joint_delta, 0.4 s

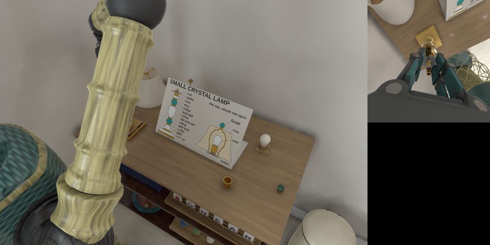R joints 141 -1 53 96 146 61 109, 626 204 320, 0 1 -100, -70 -71 0, 25. Torso joints 561. Base. Camera 30 -544 943, 58 40 -71, 54 -84 -3

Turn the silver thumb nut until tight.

R545459445497582472729490 B500500500
